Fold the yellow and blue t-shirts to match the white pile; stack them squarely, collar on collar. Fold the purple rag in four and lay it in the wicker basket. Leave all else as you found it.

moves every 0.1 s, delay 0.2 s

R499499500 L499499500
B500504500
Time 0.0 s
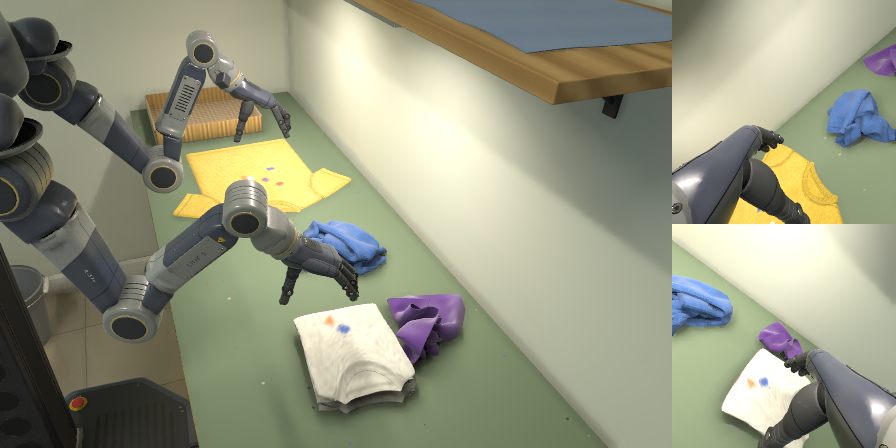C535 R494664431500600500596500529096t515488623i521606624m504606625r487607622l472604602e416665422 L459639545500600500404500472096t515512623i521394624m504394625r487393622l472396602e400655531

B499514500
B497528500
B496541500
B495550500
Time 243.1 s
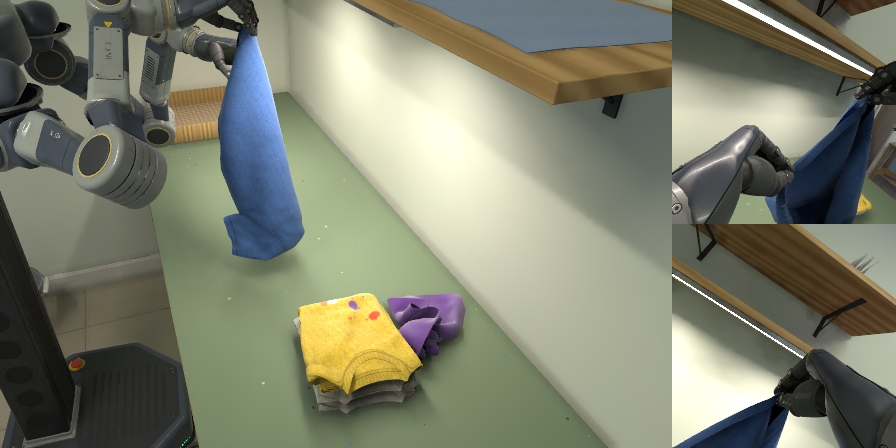C535 R461565503567565537561424522000t512543625i520551626m503552626r487547622l473549610e430587410 L450601528537551423407519468000t514459625i520452625m504451626r487453622l472451609e383652581

R495494507500502497500e507495514 L498504486489491502500
R496495505500502498500e507498513 L498503488491493501500
R496497504500502498500e507501512 L497501491493495500500
Re504502507
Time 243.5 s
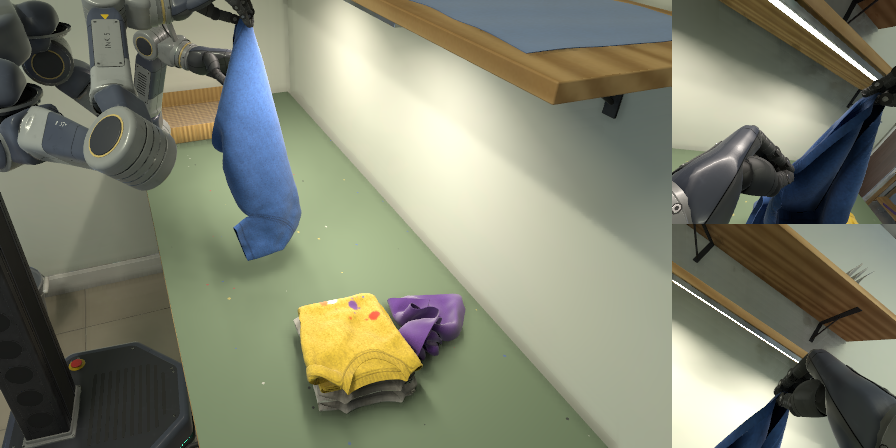C535 R460563506570562535559422520000t512543625i520551626m503552626r487547622l473549610e433585416 L450602522546540421412511454000t514459625i520452625m504451626r487453622l472451609e380657574

hold
L499499500500500500500
hold
hold
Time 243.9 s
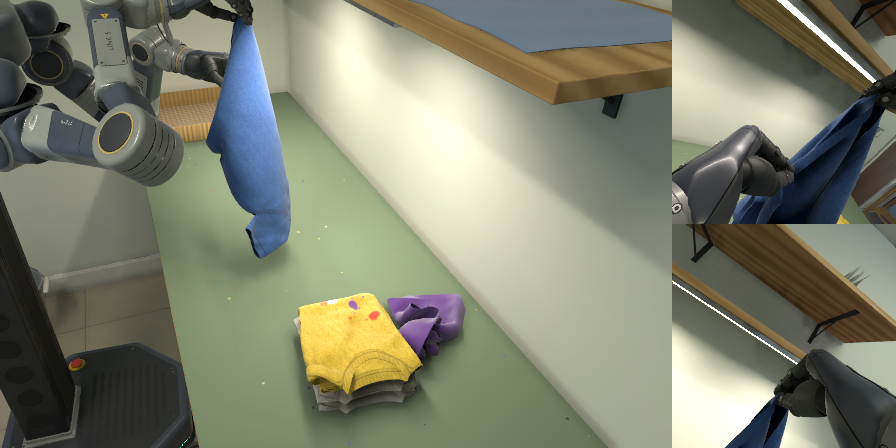C535 R459563507572561534558421520000t512543625i520551626m503552626r487547622l473549610e434585417 L450602521548537421413509452000t514459625i520452625m504451626r487453622l472451609e380657572

hold
hold
hold
hold
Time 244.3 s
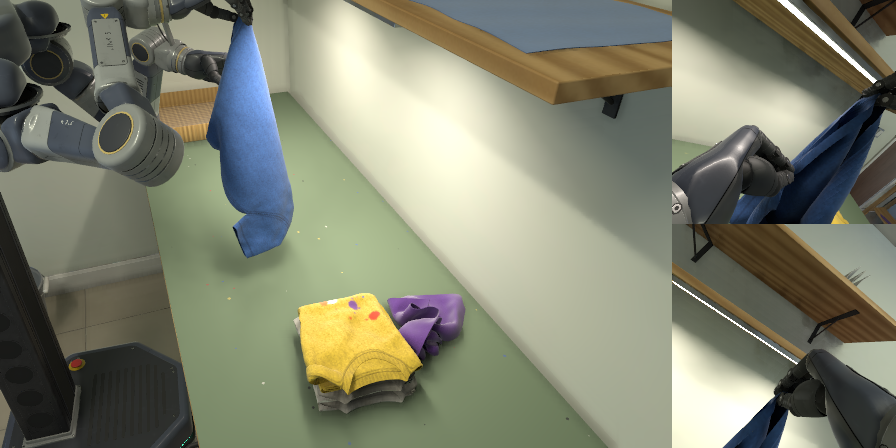C535 R459563507571561534558421520000t512543625i520551626m503552626r487547622l473549610e434585417 L450602521548537421413509452000t514459625i520452625m504451626r487453622l472451609e380657572

hold
hold
hold
hold
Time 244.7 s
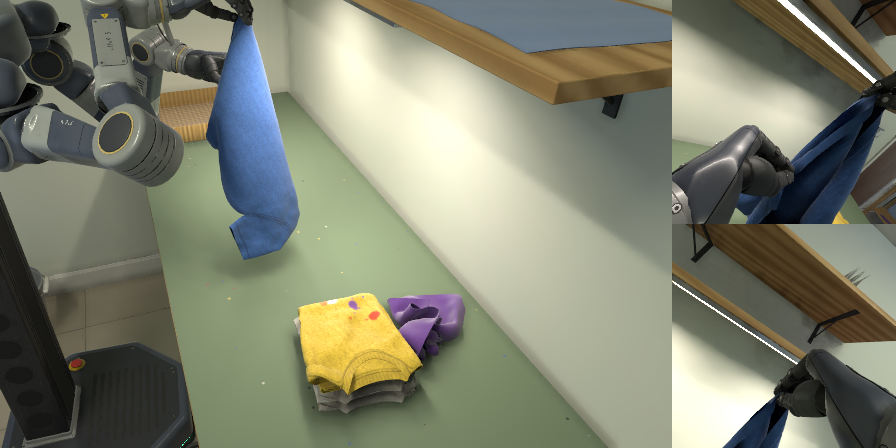C535 R459563507571561534558421520000t512543625i520551626m503552626r487547622l473549610e434585417 L450602521548537421413509452000t514459625i520452625m504451626r487453622l472451609e380657572

hold
hold
hold
hold
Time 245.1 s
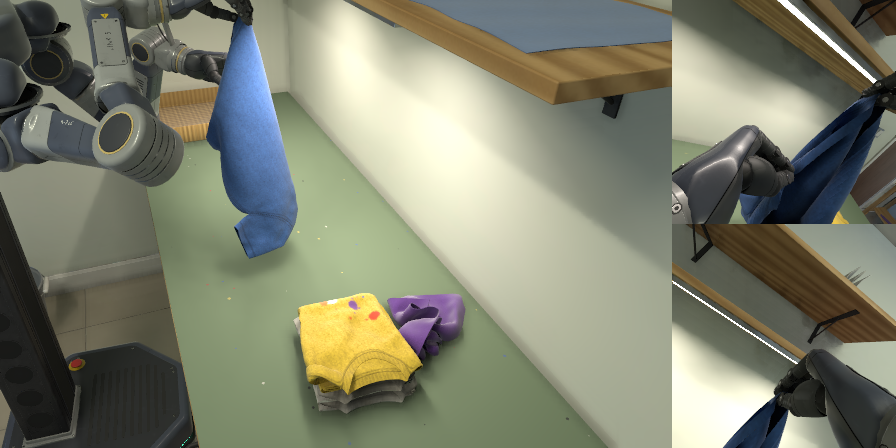C535 R459563507571561534558421520000t512543625i520551626m503552626r487547622l473549610e434585417 L450602521548537421413509452000t514459625i520452625m504451626r487453622l472451609e380657572

hold
hold
hold
hold
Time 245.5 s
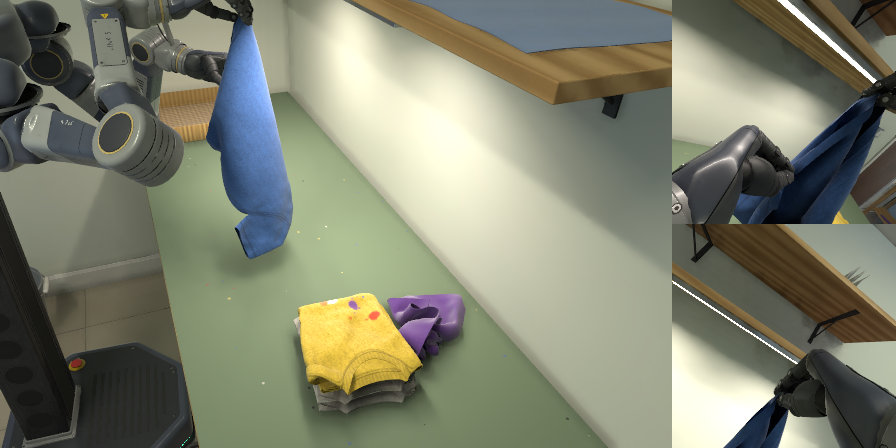C535 R459563507571561534558421520000t512543625i520551626m503552626r487547622l473549610e434585417 L450602521548537421413509452000t514459625i520452625m504451626r487453622l472451609e380657572

hold
hold
hold
hold
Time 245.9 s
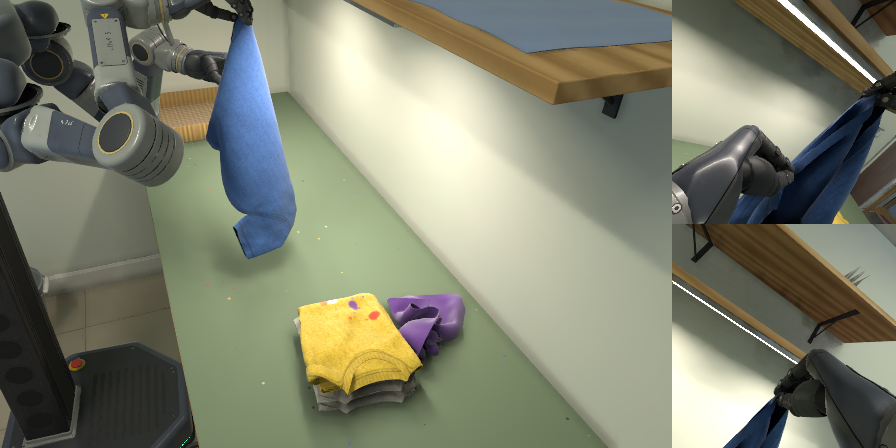C535 R459563507571561534558421520000t512543625i520551626m503552626r487547622l473549610e434585417 L450602521548537421413509452000t514459625i520452625m504451626r487453622l472451609e380657572

hold
hold
hold
hold
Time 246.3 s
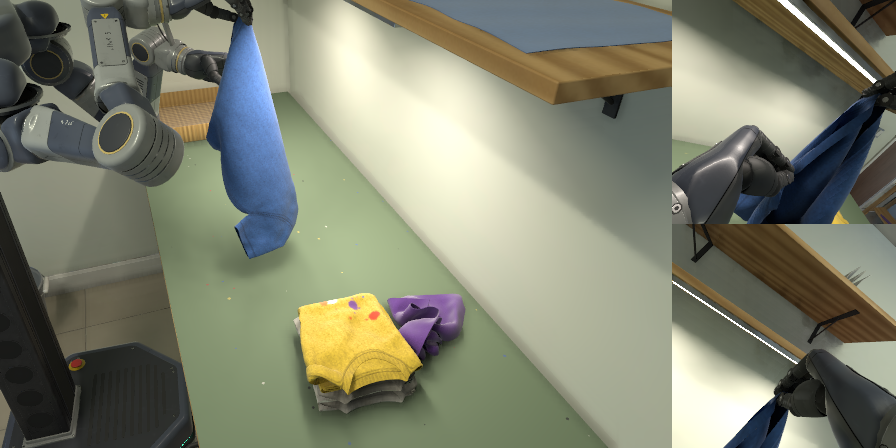C535 R459563507571561534558421520000t512543625i520551626m503552626r487547622l473549610e434585417 L450602521548537421413509452000t514459625i520452625m504451626r487453622l472451609e380657572

hold
hold
hold
hold
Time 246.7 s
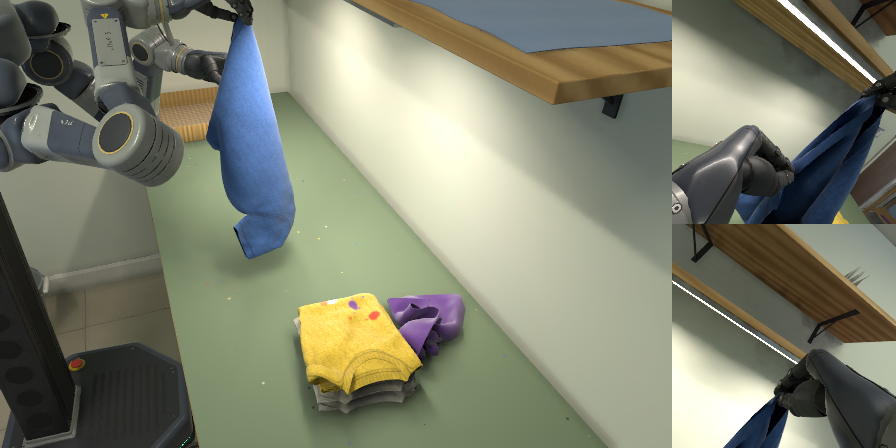C535 R459563507571561534558421520000t512543625i520551626m503552626r487547622l473549610e434585417 L450602521548537421413509452000t514459625i520452625m504451626r487453622l472451609e380657572

hold
hold
hold
hold
hold
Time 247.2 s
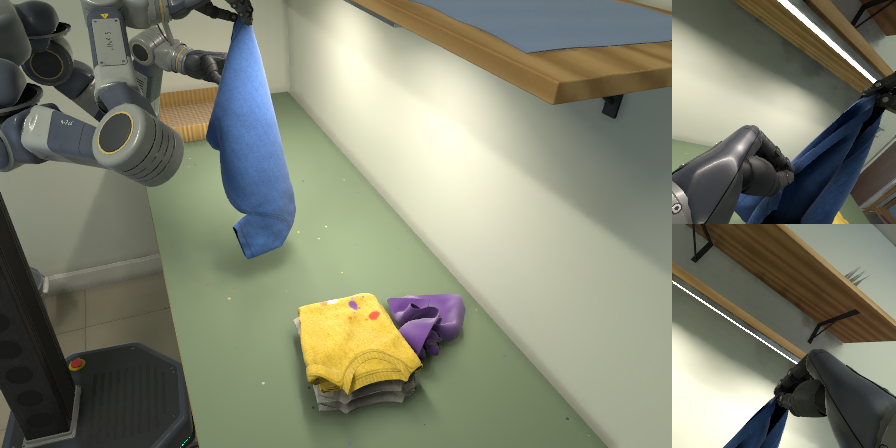C535 R459563507571561534558421520000t512543625i520551626m503552626r487547622l473549610e434585417 L450602521548537421413509452000t514459625i520452625m504451626r487453622l472451609e380657572

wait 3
Lt502483493i500509496m501505497r500499500l500499500
Lt501495497i501498500m500496499r500491501l499493501
Lt501510500i501485501m500485500r500484501l499483501
Lt500517500i500481500m500483499r500481501l500481500
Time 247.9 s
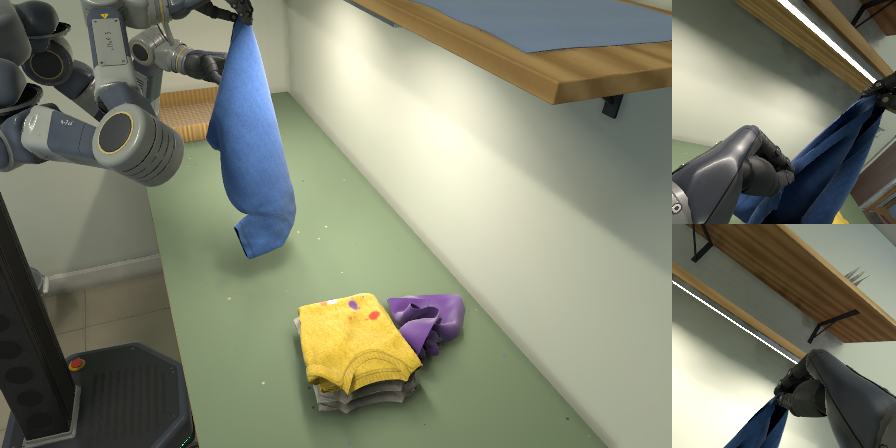C535 R459563507571561534558421520000t512543625i520551626m503552626r487547622l473549610e434585417 L450602521548537421413509452000t515459624i521451625m504450626r487450622l472449610e380657572

Lt500518501i500483501m500486499r501489499
Lt500510500i500491500m500491499r500492499l501493499
Lt500503500m500496500r500496499l501496499
hold
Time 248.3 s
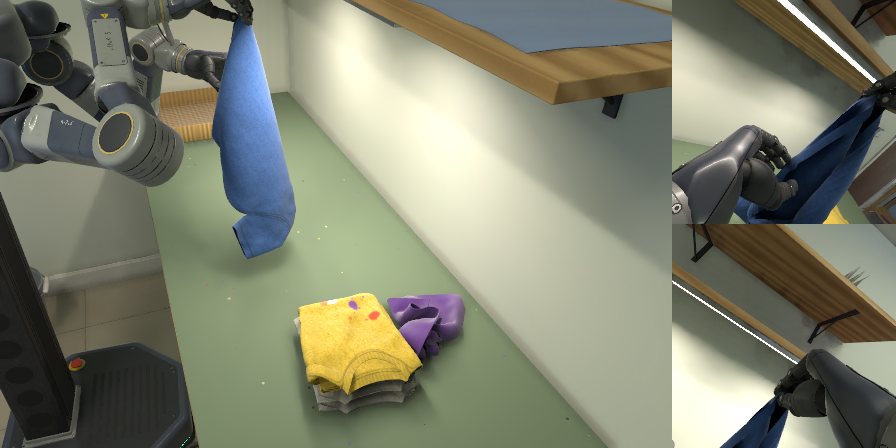C535 R459563507571561534558421520000t512543625i520551626m503552626r487547622l473549610e434585417 L450602521548537421413509452029t515476624i521432626m504432625r488433622l472430610e380657572

hold
hold
hold
hold
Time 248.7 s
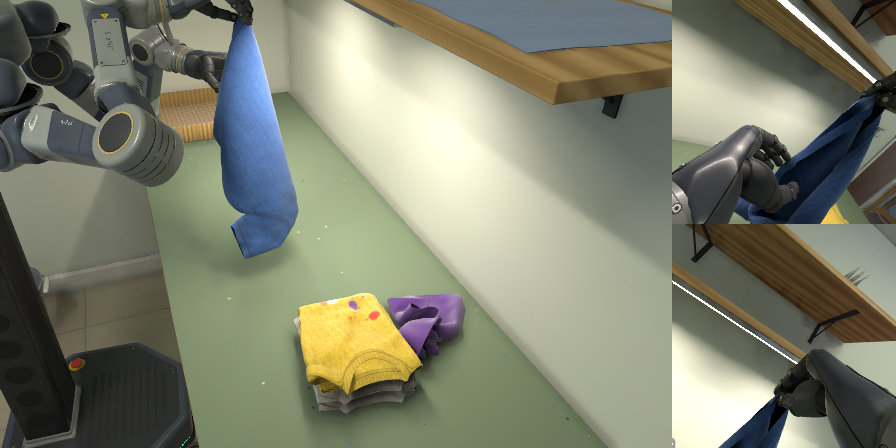C535 R459563507571561534558421520000t512543625i520551626m503552626r487547622l473549610e434585417 L450602521548537421413509452030t515476624i521431626m504431625r487430622l472428609e380657572

hold
hold
hold
hold
hold
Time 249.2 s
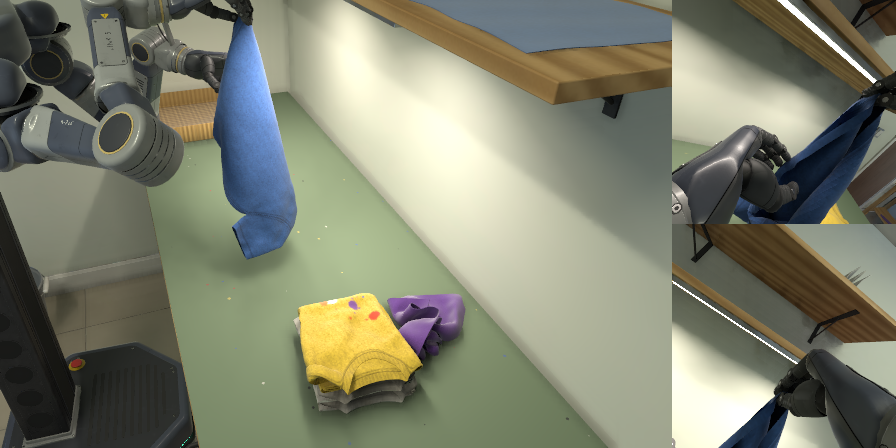C535 R459563507571561534558421520000t512543625i520551626m503552626r487547622l473549610e434585417 L450602521548537421413509452030t515476624i521431626m504431625r487430622l472428609e380657572

hold
L495500505502502500500
L491501510504506499500
L487501514506509498500e490501515
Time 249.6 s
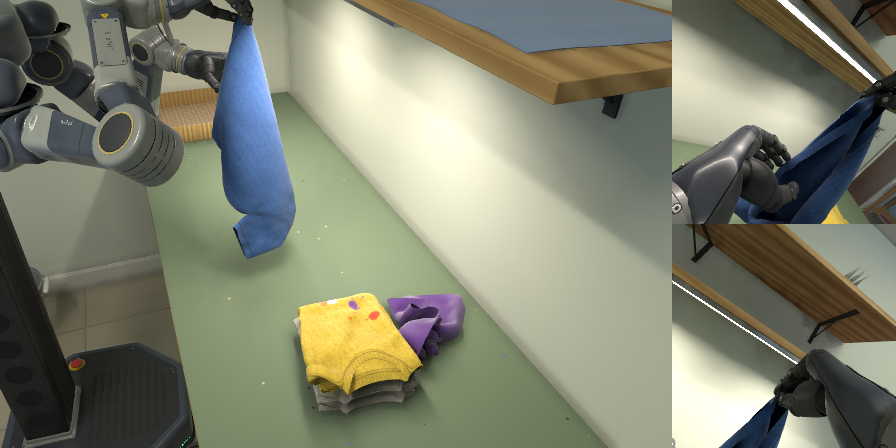C535 R459563507571561534558421520000t512543625i520551626m503552626r487547622l473549610e434585417 L450602521547538421413509452030t515476624i521431626m504431625r487430622l472428609e380657573

L484503516507511498500e488501517
L484504515509512497500
L485505513509511495500
L486508511509510494500
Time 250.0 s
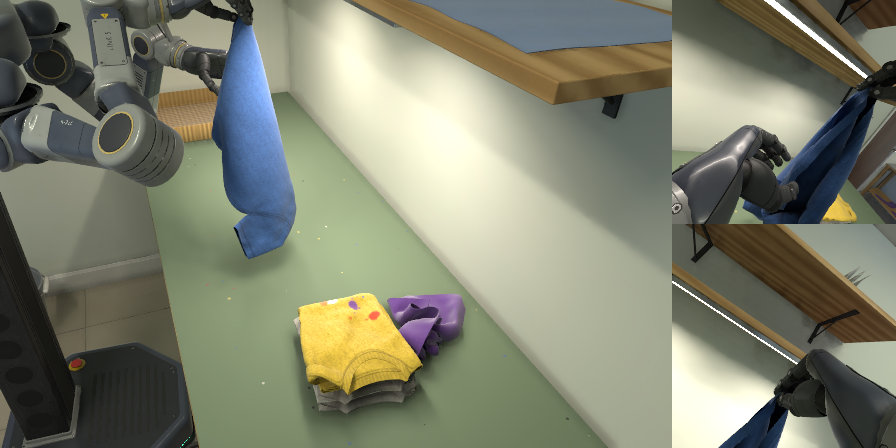C535 R459563507571561534558421520000t512543625i520551626m503552626r487547622l473549610e434585417 L444604527537544419407516466030t515476624i521431626m504431625r487430622l472428609e375658579

L487510509510510493500
L488513508511510493500
L488515507510510493500
L489518506510509493500
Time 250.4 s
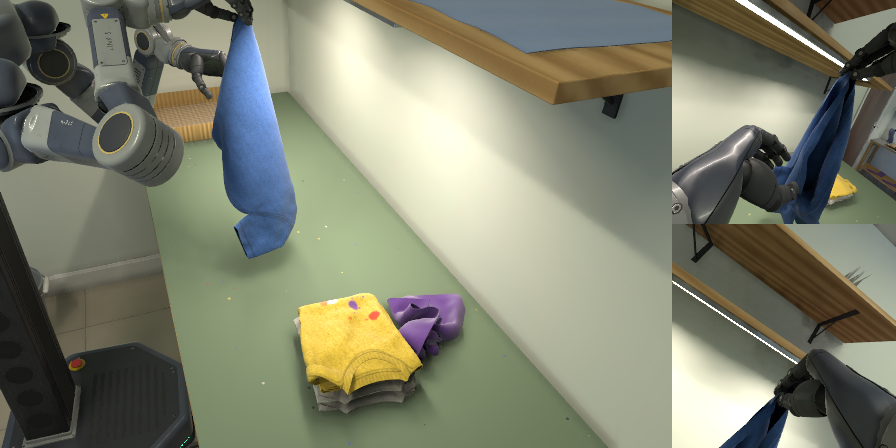C535 R459563507571561534558421520000t512543625i520551626m503552626r487547622l473549610e434585417 L438608532529553421406529485030t515476624i521431626m504431625r487430622l472428609e368661581

L490519504510509493500
L493516502508508494500
L495512501506505496500
L497506500
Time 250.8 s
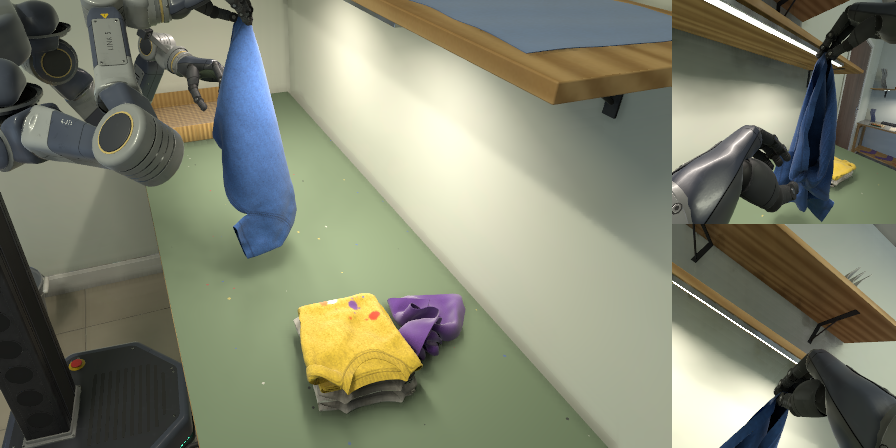C535 R459563507571561534558421520000t512543625i520551626m503552626r487547622l473549610e434585417 L434616535525562425408540503030t515476624i521431626m504431625r487430622l472428609e360665578

L498502500501501499500
hold
L499499500
hold
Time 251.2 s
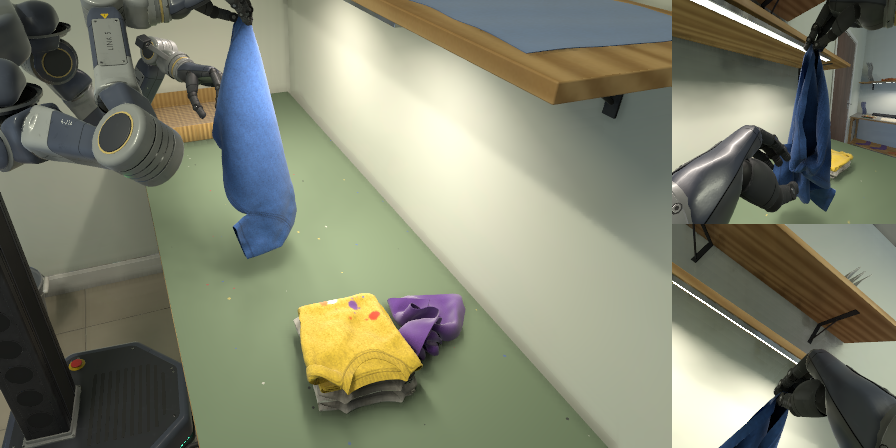C535 R459563507571561534558421520000t512543625i520551626m503552626r487547622l473549610e434585417 L433619535524564427410543508030t515476624i521431626m504431625r487430622l472428609e359666577

Lt500496500i500504500m500504500r500504500l500504500
L500501497499497499500t500495499i499503499m500501500
L500502495499494498500t501490498i499505499m500502500
L501502492498492497500t500498500i500502500
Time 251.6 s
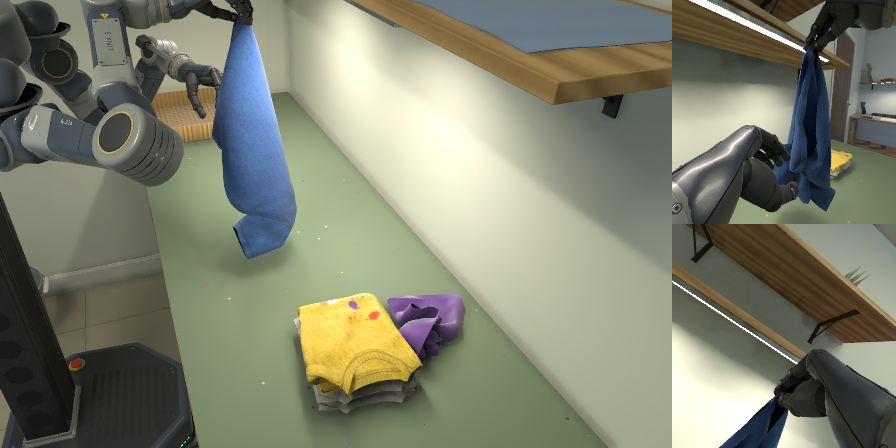C535 R459563507571561534558421520000t512543625i520551626m503552626r487547622l473549610e434585417 L433619535525564427410543507027t515474624i521433626m504432625r487432622l472430609e358666576

L502503490497490495500t500494499i500504500m500502500
L502504490497489495500t499503501i500499500
L502503489497488495500
L502503489497488495500
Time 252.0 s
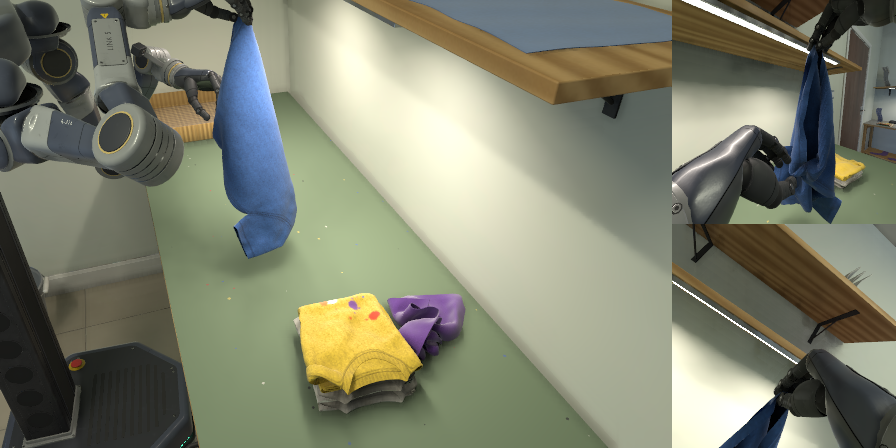C535 R459563507571561534558421520000t512543625i520551626m503552626r487547622l473549610e434585417 L435620531538560429412548494017t515468623i521437625m504434625r487434622l472432609e351670568

L502503490497489495500
L501503492498491496500
L500502494499494497500
L500501497499497498500
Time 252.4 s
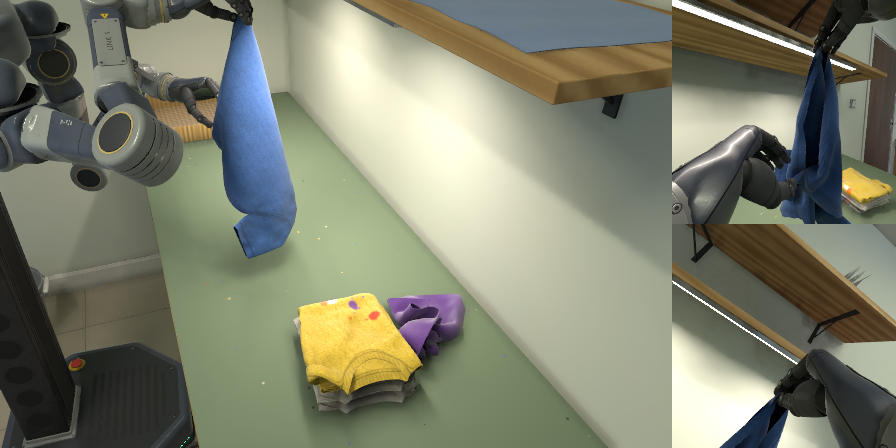C535 R459563507571561534558421520000t512543625i520551626m503552626r487547622l473549610e434585417 L437622527554553435419553477022t515471624i521435625m504434625r487434622l472432609e341672558

hold
hold
hold
L499498501498499501500t500504500i500497500m500497500r500497500l500497500
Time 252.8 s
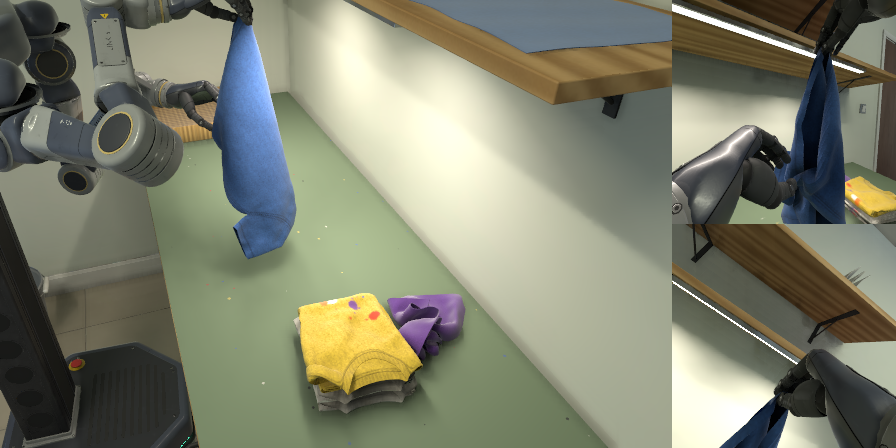C535 R459563507571561534558421520000t512543625i520551626m503552626r487547622l473549610e434585417 L437622526557552436421555473022t515471624i521435625m504434625r487434622l472432609e339672557

L501497502496499503500
L502496504493499505500
L503497505491498506500
L504497504490498506500
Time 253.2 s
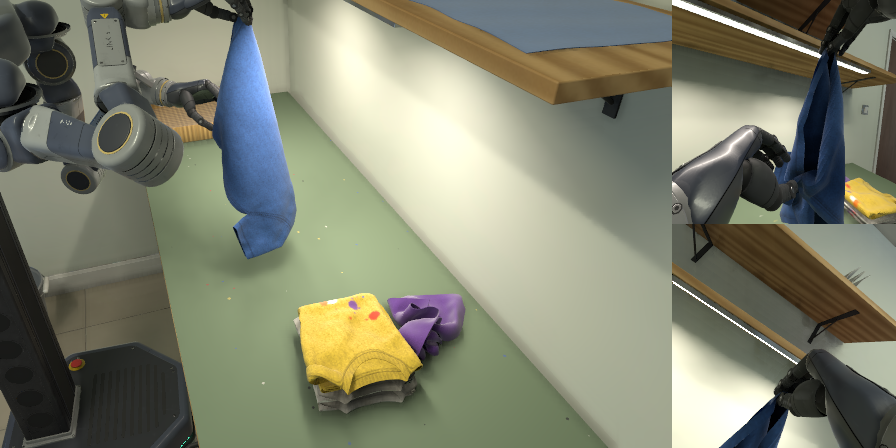C535 R459563507571561534558421520000t512543625i520551626m503552626r487547622l473549610e434585417 L438621527556550434419549468028t515475624i521432625m504432625r487431622l472429609e342672559

L504497503490499506500
L504498503490499507500
L504499503490498506500
L504500501491498505500
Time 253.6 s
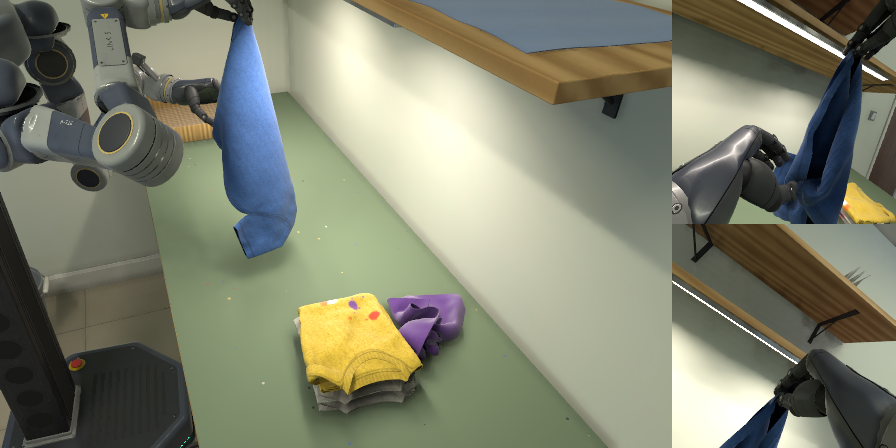C535 R459563507571561534558421520000t512543625i520551626m503552626r487547622l473549610e434585417 L440620528553545428415535460028t515475624i521432625m504431625r487431622l472429609e346671562

L504500499492498505500
L505500496492498504500
L506502493492498503500
L507503489491499503500
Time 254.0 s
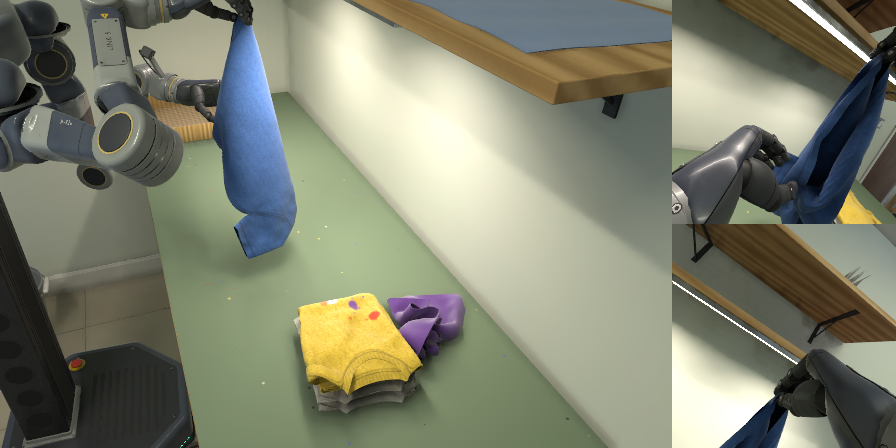C535 R459563507571561534558421520000t512543625i520551626m503552626r487547622l473549610e434585417 L443620527552539424415523453028t515475624i521432625m504431625r487431622l472429609e349671562

L508503487492499503500
L507503488494498503500
L504502491495499502500
L501501495
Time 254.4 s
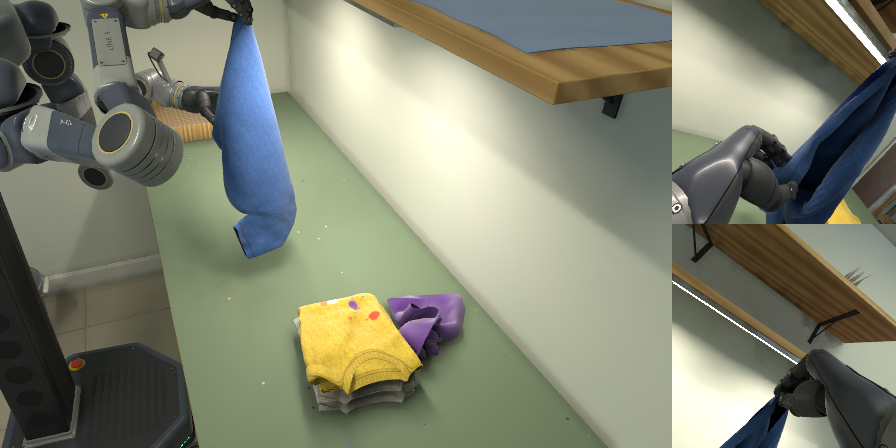C535 R459563507571561534558421520000t512543625i520551626m503552626r487547622l473549610e434585417 L446621522552532421415513449028t515475624i521432625m504431625r487431622l472429609e350671562

hold
hold
hold
hold
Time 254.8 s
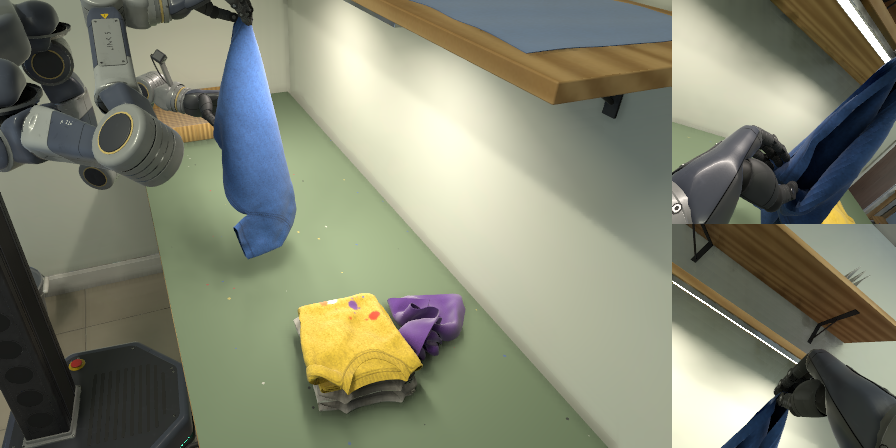C535 R459563507571561534558421520000t512543625i520551626m503552626r487547622l473549610e434585417 L447622521552531420415511449028t515475624i521432625m504431625r487431622l472429609e351671562

hold
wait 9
L501500499t500495500i500503500m500505500r500505500l500505500
L503500498
Lt500495500i500503500m500505500r500505500l500505500
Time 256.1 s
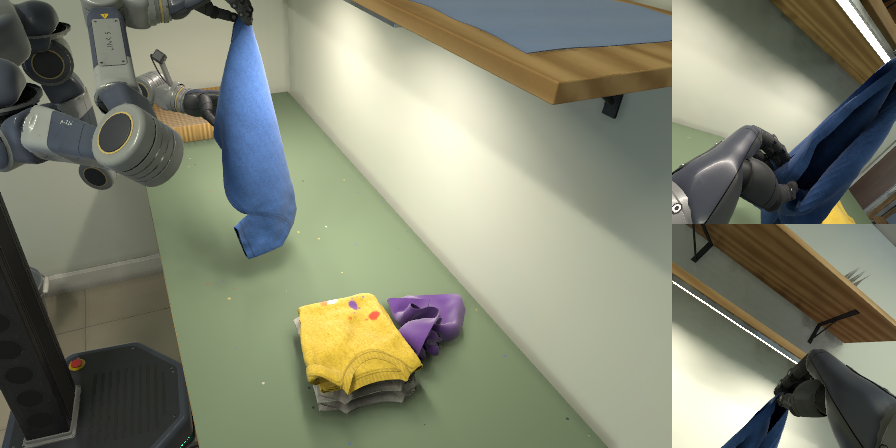C535 R459563507571561534558421520000t512543625i520551626m503552626r487547622l473549610e434585417 L447622521552531420415511449028t515475624i521432625m504432625r487431622l472429609e351671562

Lt500496500i500503500m500505500r500505500l500505500
L499500500t500496500i500503500m500505500r500505500
Lt500496500i500503500m500505500r500505500l500505500
Lt500496500i500504500m500505500r500505500l500504500
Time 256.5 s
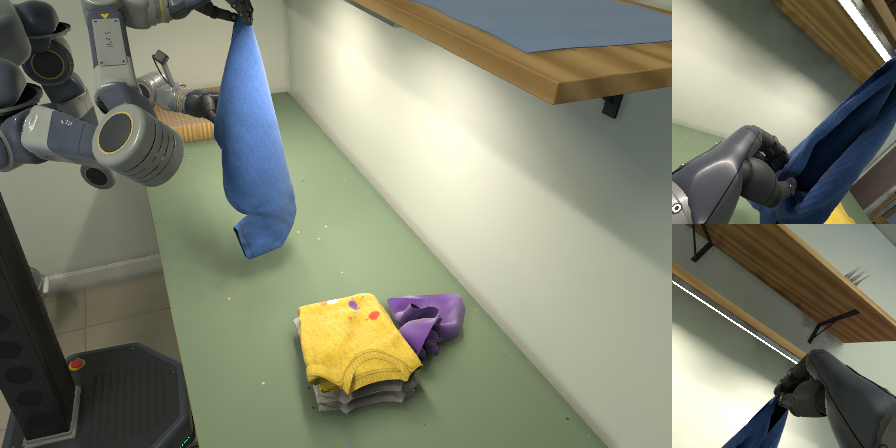C535 R459563507571561534558421520000t512543625i520551626m503552626r487547622l473549610e434585417 L448622520552531420415511449017t515469624i521436625m504438625r487438622l472436609e352671562

Lt500496500m500505500r500505500l500504500
Lt500496500i500504500m500505500r500505500l500505500
Lt500496500i500504500m500505500r500505500
Lt500496500i500504500m500505500r500505500l501505500
